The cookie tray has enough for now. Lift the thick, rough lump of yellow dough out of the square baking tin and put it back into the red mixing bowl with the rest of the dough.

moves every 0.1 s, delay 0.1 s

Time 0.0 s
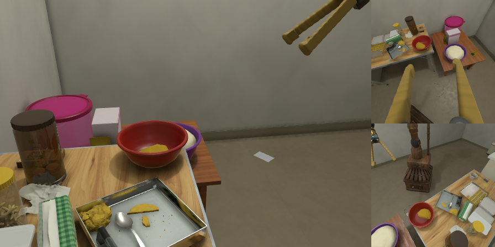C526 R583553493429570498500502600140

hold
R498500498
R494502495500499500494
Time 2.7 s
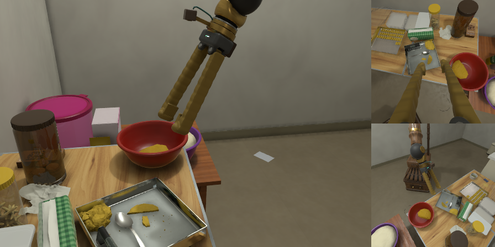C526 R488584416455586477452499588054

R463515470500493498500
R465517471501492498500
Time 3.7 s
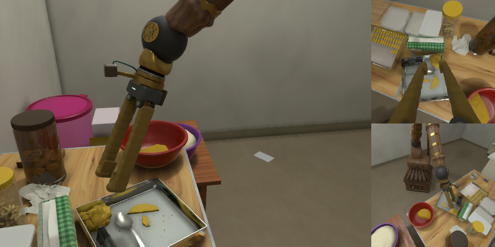C526 R457609394462589474443500582044

R495507498
hold
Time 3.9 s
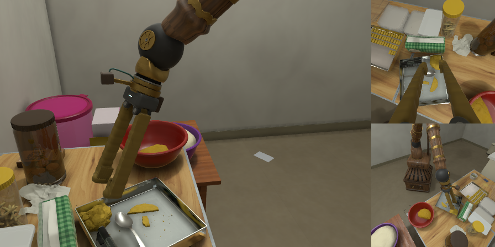C526 R456611393462589474443500582044

hold
R500499500
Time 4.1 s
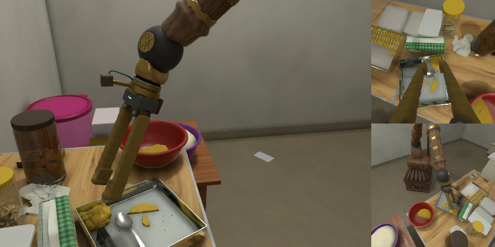C526 R456611393461588474443500582044

hold
R500501499
R498504498
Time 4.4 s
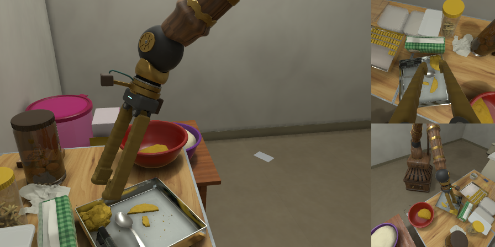C526 R456611393461588474443500582044

R495509497
R492517494
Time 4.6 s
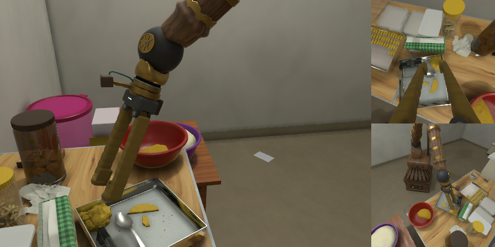C526 R455613393461588474443500582044

R490522492
R492522494
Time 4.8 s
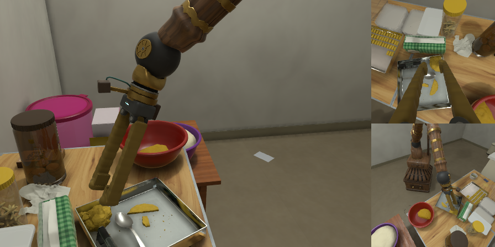C526 R453617391462589474443500582044

R495521496
R497517498
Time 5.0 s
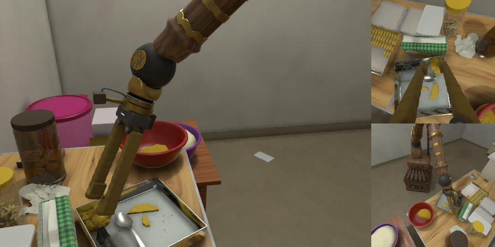C526 R451622390462589474443500582044

R499516500
R501513501
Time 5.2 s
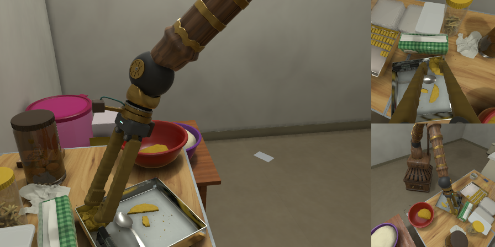C526 R451625390462589474443500582044

R501511500
R500510500
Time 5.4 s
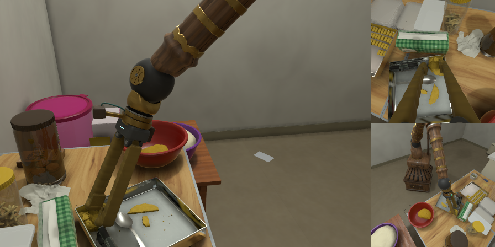C526 R451628390461588474443500582044

R500510500
R500507500499500500465
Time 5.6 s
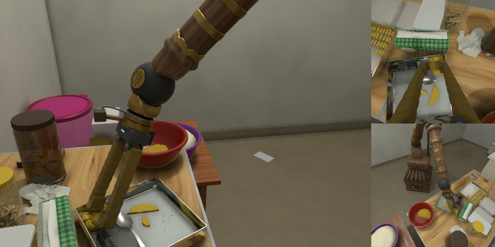C526 R451630390461588474443499582044

hold
hold
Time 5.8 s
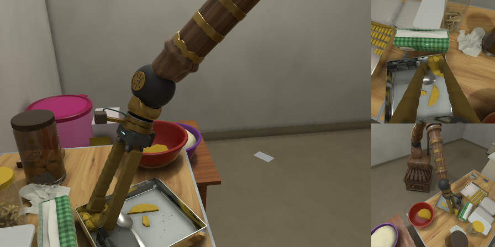C526 R451630390461588474443499582044

hold
hold
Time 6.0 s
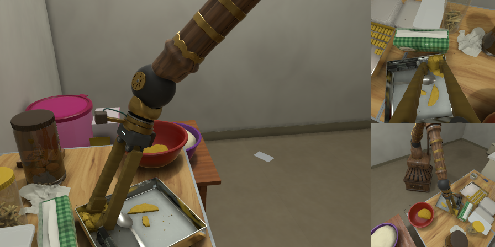C526 R451630390461588474443499582042

R501503499
hold
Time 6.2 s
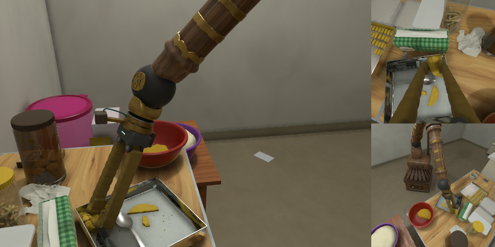C526 R451630390461588474443499583033

hold
hold
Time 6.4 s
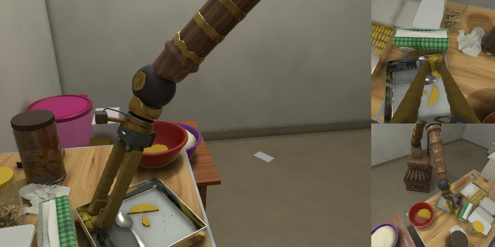C526 R451630390461588474444499583017

hold
hold
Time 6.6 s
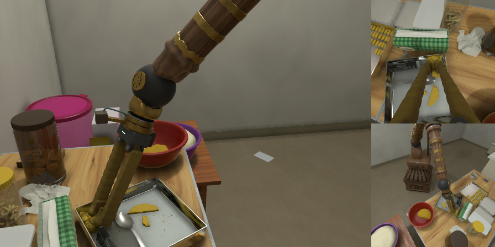C526 R451630390461588474443499583011

hold
hold
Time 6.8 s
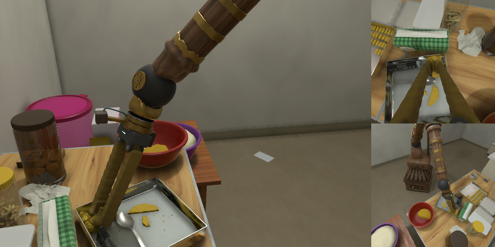C526 R451630390461588474443500582010

hold
hold
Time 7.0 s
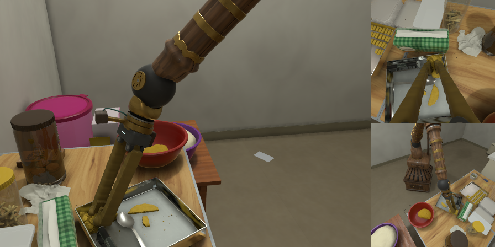C526 R451630390461588473443500582010

R500501499
R500498499
R500494499
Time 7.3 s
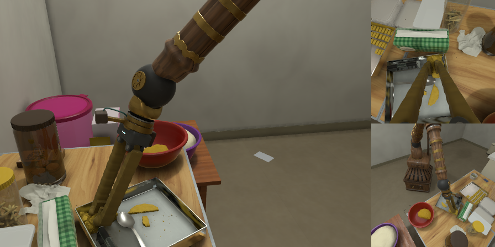C526 R451630390461588473443500582010

R500489500
R500483500
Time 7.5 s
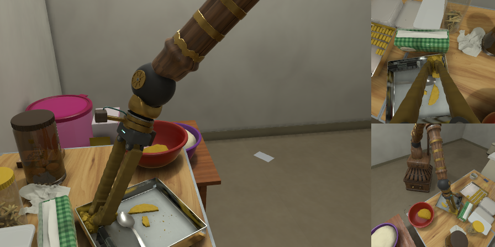C526 R451629390461588473443500582009

R501479501
R502478502
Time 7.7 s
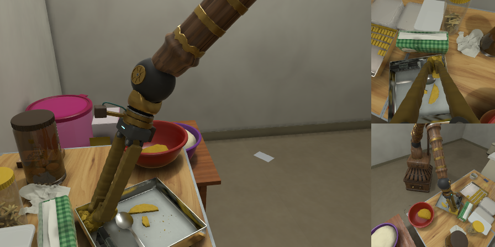C526 R451625390461588473443500582009

R502478503
R503476506
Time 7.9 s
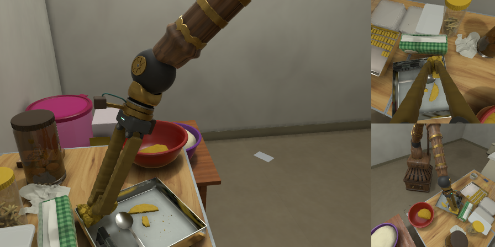C526 R452620390461588473443500582009

R504474510
R505473513
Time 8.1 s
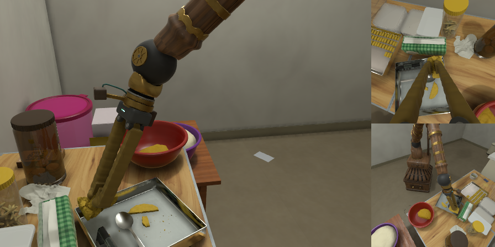C526 R452616391461588473443500582009

R505473514
R504479511
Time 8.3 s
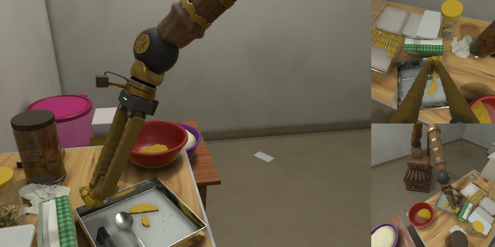C526 R453610394461588473443500582009

R503488507
R501494503
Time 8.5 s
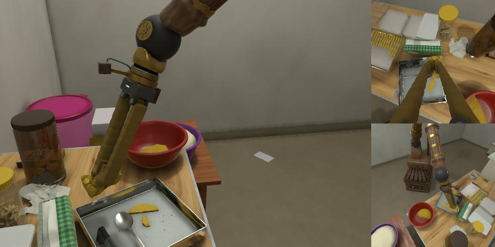C526 R454605397461588473443500582009

hold
hold
